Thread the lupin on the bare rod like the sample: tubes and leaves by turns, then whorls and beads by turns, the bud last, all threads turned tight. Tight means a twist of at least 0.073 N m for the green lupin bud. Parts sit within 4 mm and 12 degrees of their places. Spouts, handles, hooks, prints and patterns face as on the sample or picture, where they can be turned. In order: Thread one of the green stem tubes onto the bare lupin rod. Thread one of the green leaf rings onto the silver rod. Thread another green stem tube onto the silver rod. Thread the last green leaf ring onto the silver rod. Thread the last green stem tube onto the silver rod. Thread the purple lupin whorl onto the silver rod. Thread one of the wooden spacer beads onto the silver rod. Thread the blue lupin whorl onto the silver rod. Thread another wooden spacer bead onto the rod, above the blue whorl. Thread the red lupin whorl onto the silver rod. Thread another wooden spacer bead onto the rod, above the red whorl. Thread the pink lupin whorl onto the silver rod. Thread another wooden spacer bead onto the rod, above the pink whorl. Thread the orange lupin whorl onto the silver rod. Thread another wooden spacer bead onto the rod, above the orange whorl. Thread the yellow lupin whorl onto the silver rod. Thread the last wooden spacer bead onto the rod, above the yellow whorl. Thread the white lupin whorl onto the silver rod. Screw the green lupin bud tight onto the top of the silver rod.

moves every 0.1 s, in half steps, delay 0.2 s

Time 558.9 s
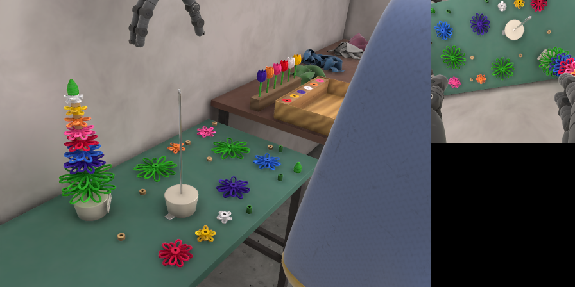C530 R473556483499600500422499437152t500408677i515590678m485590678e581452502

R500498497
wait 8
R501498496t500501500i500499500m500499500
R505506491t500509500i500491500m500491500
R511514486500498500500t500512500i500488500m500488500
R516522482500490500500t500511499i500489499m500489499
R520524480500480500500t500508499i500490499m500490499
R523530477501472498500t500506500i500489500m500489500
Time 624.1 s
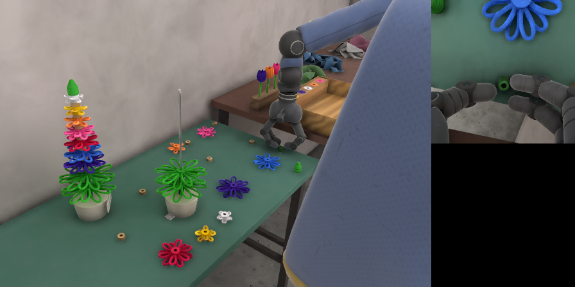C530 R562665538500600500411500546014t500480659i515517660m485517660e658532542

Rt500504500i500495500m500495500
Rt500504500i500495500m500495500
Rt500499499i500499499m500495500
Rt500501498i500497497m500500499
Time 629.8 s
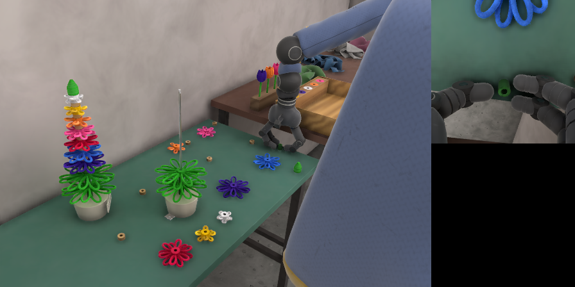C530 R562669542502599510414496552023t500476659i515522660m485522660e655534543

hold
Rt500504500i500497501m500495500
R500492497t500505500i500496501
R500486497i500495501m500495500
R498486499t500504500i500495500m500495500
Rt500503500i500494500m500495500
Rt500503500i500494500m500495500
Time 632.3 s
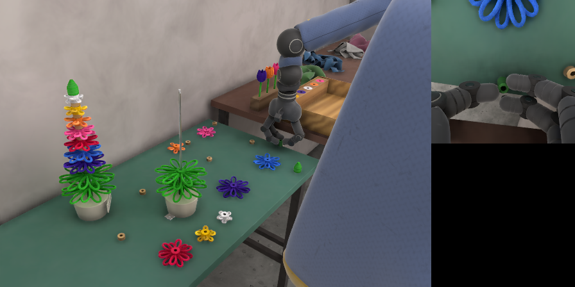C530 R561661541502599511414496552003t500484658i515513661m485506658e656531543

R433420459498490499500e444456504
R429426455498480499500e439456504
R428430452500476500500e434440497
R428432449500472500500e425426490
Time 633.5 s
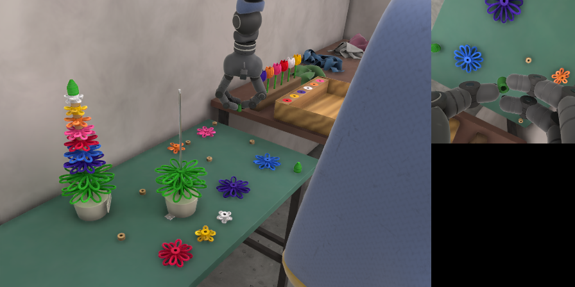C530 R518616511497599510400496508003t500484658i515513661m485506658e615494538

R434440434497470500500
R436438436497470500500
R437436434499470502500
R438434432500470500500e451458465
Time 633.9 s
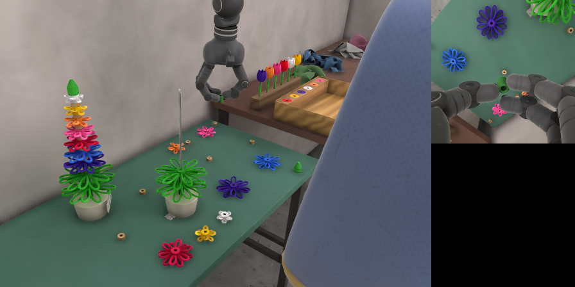C530 R503603496495599509401496485003t500484658i515513661m485506658e600480529

R445432430500472500500e455456460
R451430427500472500500e464458462
R457432421499470502500e468462463
R462438418499470502500e468464463
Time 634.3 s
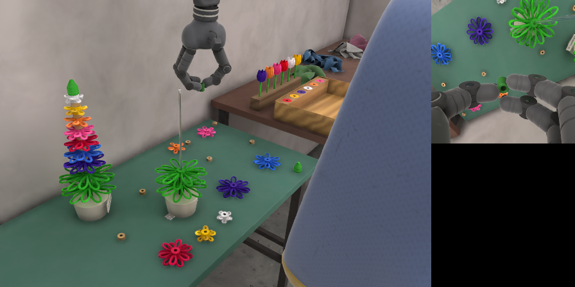C530 R490589482493599508407497463003t500484658i515513661m485506658e589470520

R469452418498474499500e466472466
R475462425498478499500e469478471
R484476442499484502500e479488481
R491486463499492502500
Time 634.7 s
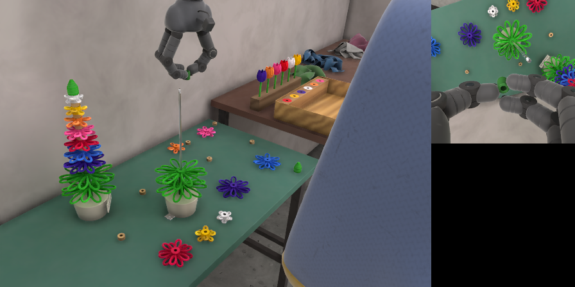C530 R482576464492599506417497444003t500484658i515513661m485506658e581461511

R496494482
hold
hold
R500498497500498500500
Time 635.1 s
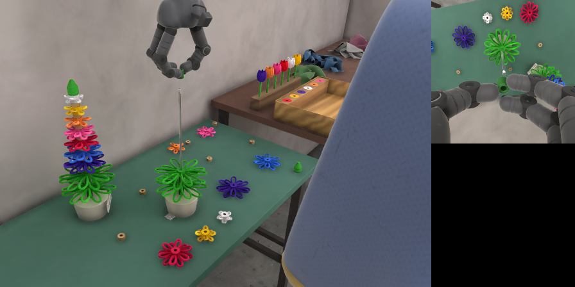C530 R480572456491599505422496438003t500484658i515513661m485506658e577459507

hold
hold
R498508496t500505498i500492496
R496520495
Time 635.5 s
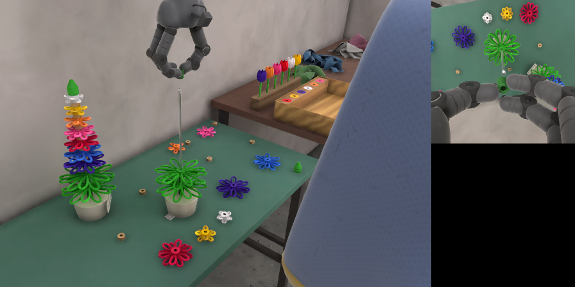C530 R480572456491599505423496437003t500484658i515513661m485506658e577459507

R496524495
R498520496
R500514497
R501510496
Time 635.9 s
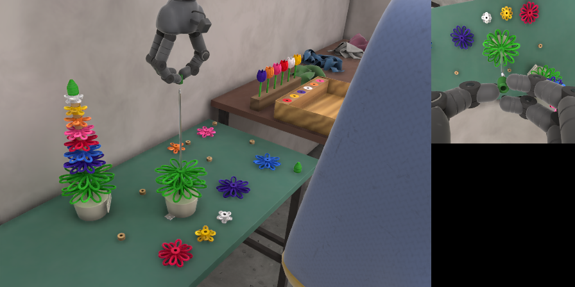C530 R479576455491599505423496437003t500484659i515513661m485506658e575461508

R501508496
R500508497
hold
hold
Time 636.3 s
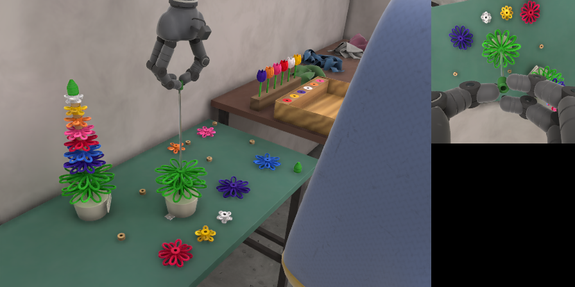C530 R480579455491599505423496437003t500484659i515513661m485506658e574463509

R500498497
hold
R500500497
R501510498e497504500
R501524498
R501542498505502506500
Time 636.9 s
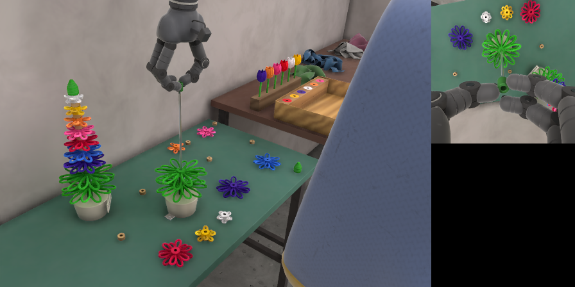C530 R480580456491599505423496437003t500484659i515513661m485506658e574463510

R504558498509502515500
R504574498514500524500e488532519
R504586498518498529500
R505592496514498521500
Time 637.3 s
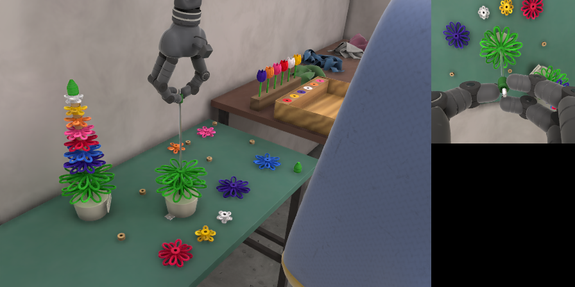C530 R479589456486599508422494437003t500485659i515514661m485506658e572467512

R502596497507500510500e455560519
R501598498504500505500e454566517
R501596498e458570518
R502592497e461568515
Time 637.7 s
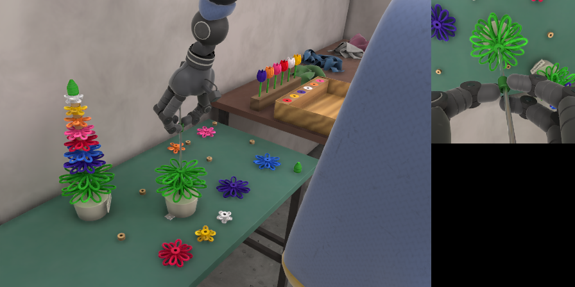C530 R479609456472594516424488436002t500485659i515514661m485506658e564477514

R502582497
R501560498
R501536498
R503514500
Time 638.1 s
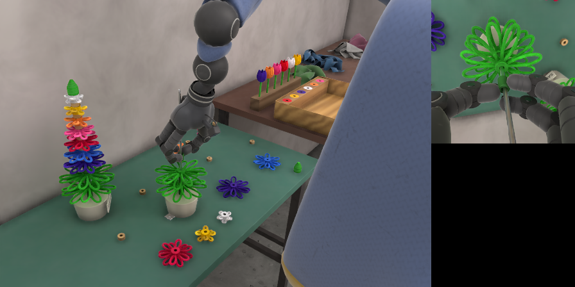C530 R479629456471594517424488436002t500485659i515514661m485506658e554491517

hold
R501500498
R501500498
Rt500502499i500493496
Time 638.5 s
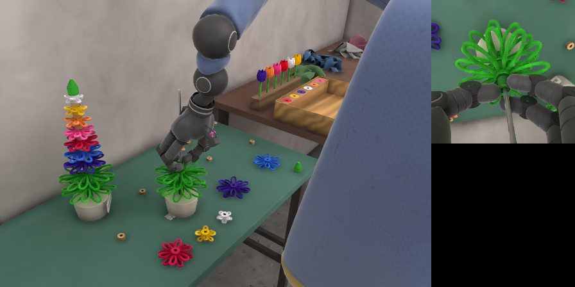C530 R479634456470594517424488436002t500485659i515514661m485506658e552495518

R501496498t500501500i500497499
R501494498t500499500i500501500m500501500
R501488498t500498500i500502500m500502500
R501484498t500496500i500503500m500504500
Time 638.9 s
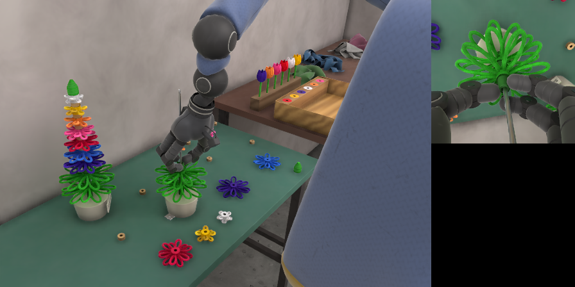C530 R479634456470594517424488436003t500485659i515514661m485506658e552495518

R500484497t500495499i500504499m500505500
R500488497t500491500i500509499m500514501
R500492497t500494500i500507499m500513502
hold
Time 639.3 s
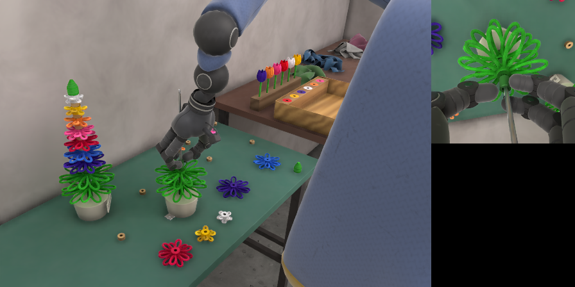C530 R480632456470594517424488436010t500481659i515517661m485510658e553493518

Ri500501500m500505501
hold
Rt500501500i500498500m500500501
R506494489m500499500
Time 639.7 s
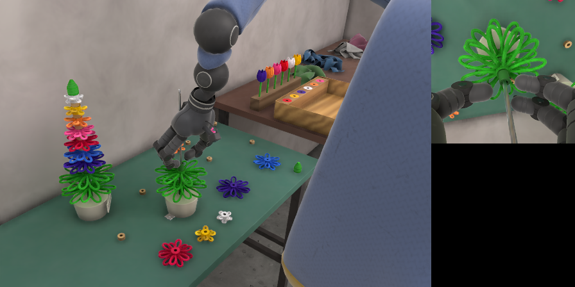C530 R480631456470594517424488436025t500475659i515524660m485523660e554493518

R515490481
R528484466e496482489
R543480455498496499500e498476483
R559486457498484493500
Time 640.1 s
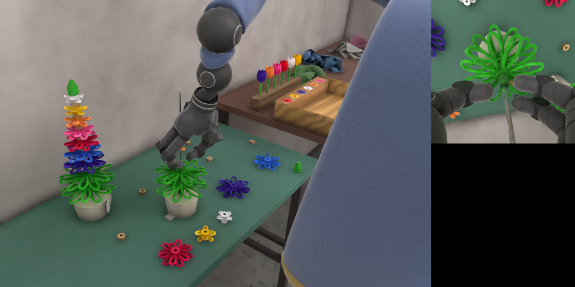C530 R482630453470594517424488436024t500476659i515522660m485522660e553492517

R570496471496474489500
R575508492494470488500
R575520507493468487500
R569530522494468485500e578538555
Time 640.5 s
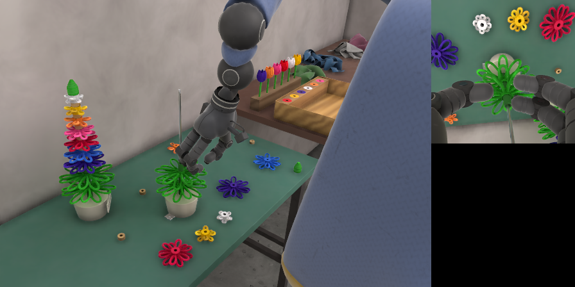C530 R496628446473596512433490427023t500476659i515522660m485522660e557488517

R561536532497468485500e574540552
R551540542498468486500e570544547
R543542549498468486500e568540540
R534546554499468484500
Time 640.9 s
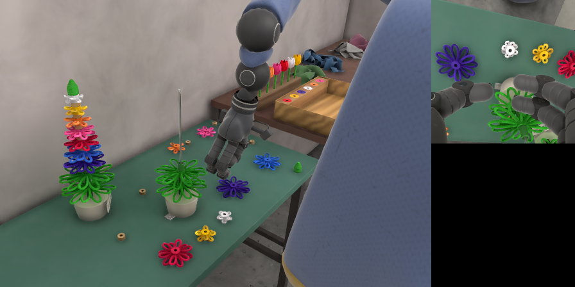C530 R510635452481598503452493412023t500476659i515522660m485522660e572495528

R522548557501468486500
R508550559501468486500
R499550557503468487500
R495546552503472490500e492524504
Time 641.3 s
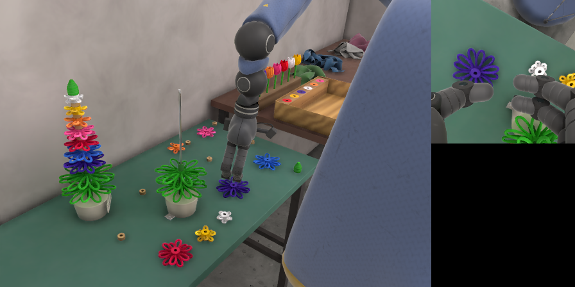C530 R517646465491600499474497403023t500476659i515522660m485522660e583504535

R495540542503476490500
R495526529504484495500
R498516516503492500500
R501506506
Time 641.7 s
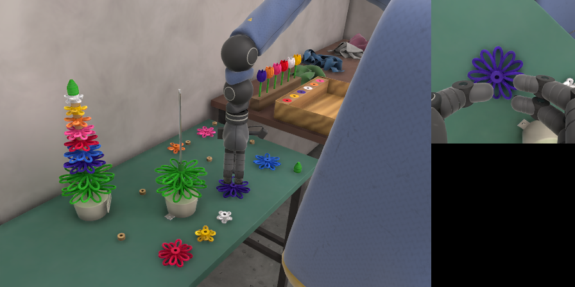C530 R516656476500600499494499400023t500476659i515522660m485522660e582509537

hold
R498498499
hold
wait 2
R498508499
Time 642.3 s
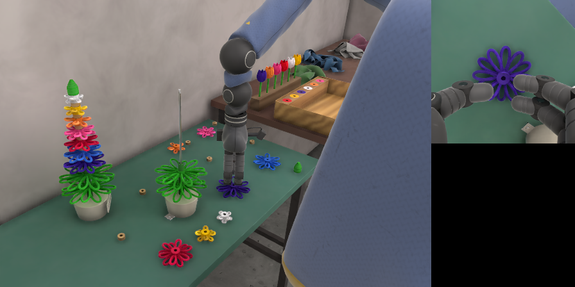C530 R516658478500600500496500400023t500476659i515522660m485522660e582511537

R497520500
R497528500
R496526499
R498522496
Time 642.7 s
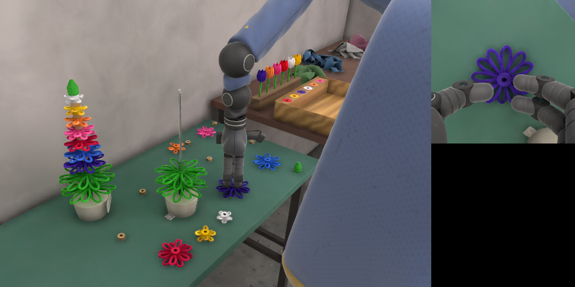C530 R515661478500600500496500400023t500476659i515522660m485522660e581513537

R500514497e502530507
Re510524507
R501500498500500500500
hold
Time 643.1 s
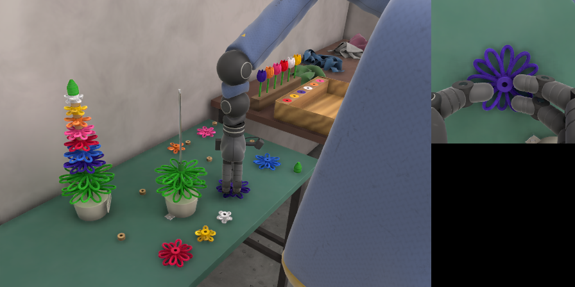C530 R515665478500600500496500400023t500476659i515522660m485522660e580519538

hold
Rt500503500i500496500m500496500
Rt500504500i500495500m500495500
Rt500504500i500499500m500495500
Rt500503500i500502500m500495500
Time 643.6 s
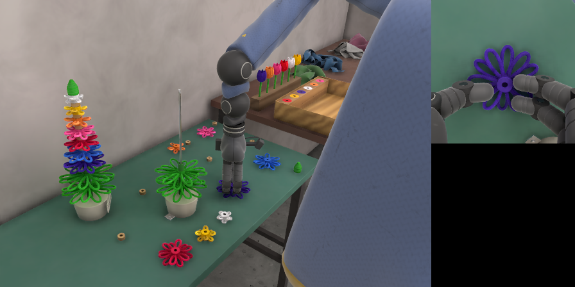C530 R515666478500600500496500400022t500477658i515521660m485521660e580520539

Rt500503500m500495500
Rt500503500m500495500
Rt500503500m500495500
Rt500500499i500499500m500500499
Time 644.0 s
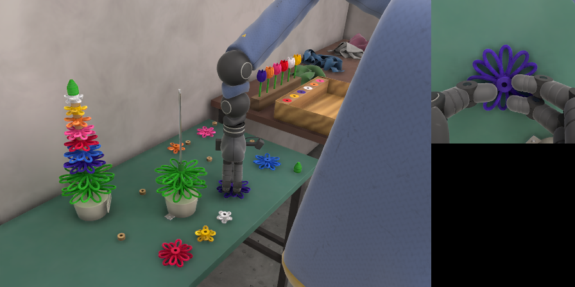C530 R515666478500600500496500400014t500481658i515520660m485515660e580520539

Rt500501499i500497499m500500499
Rt500502499i500496499m500499499
Rt500501500m500499500
hold
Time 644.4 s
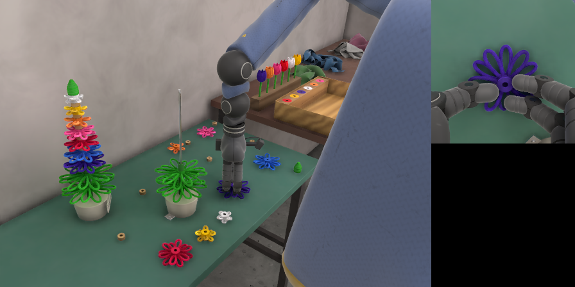C530 R515666478500600500496500400011t500483658i515520660m485513659e580520539

hold
R500486497t500501499
R500470497
R498446499500504500500t500502499m500499500
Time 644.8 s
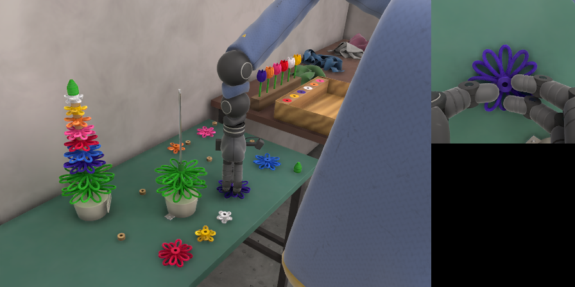C530 R515666478500600500496500400010t500483658i515519660m485512659e580520539

R497424498500510500500
R498406496501518498500e526432490
R497396498501522498500i500497499e528426486
R495390496500522497500t500503499m500499500e534428486
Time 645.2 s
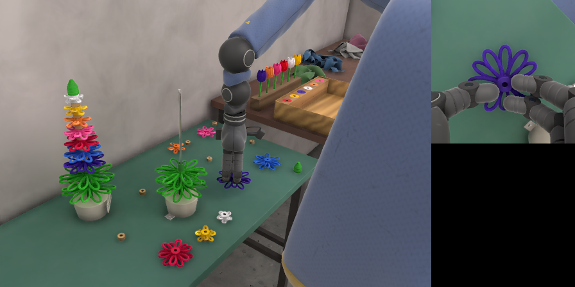C530 R515655478499600500493500400009t500483658i515519660m485511659e584512538

R494390495498524499500i500496499e536430482
R494392495500524500500t500504498m500498499
R490392493500524500500i500495498
R489392491500524497500e527438478
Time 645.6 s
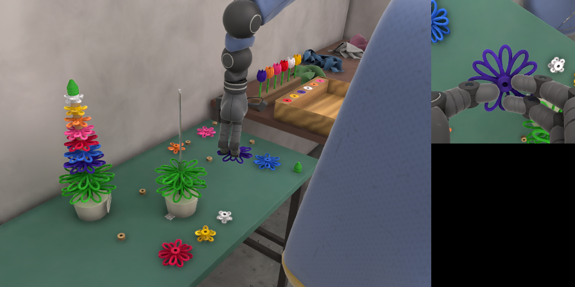C530 R514632478500600500476500403009t500484658i515519660m485510659e591496534

R486392489500524497500t500505498i500494498m500498500e524436473
R481392485501522498500e519440472
R478396483501522498500m500499500e514446473
R467400477498524499500t500505497i500492497m500499499e500448470
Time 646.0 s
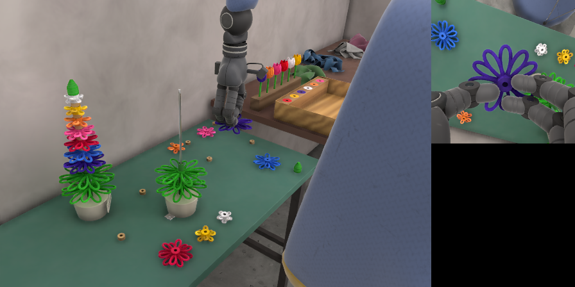C530 R512608476500600500458500409008t500484658i515519660m485509658e597481529

R459404471498522499500e487452467
R450410464501514498500e472454464
R442418458500506500500e461458459
R430434453500502500500e446464459
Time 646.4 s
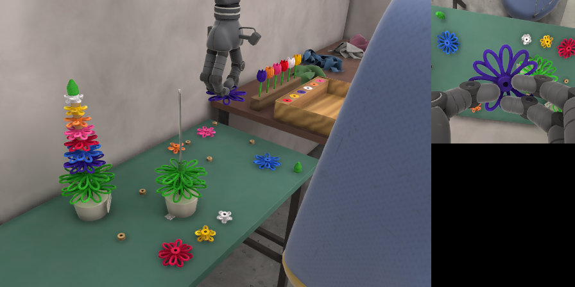C530 R506586472500600500443500418007t500484658i515520661m485507658e597468521

R422450450e433474459
R423474453e427488464
R428492459t500505498m500500501e431498472
R449502471
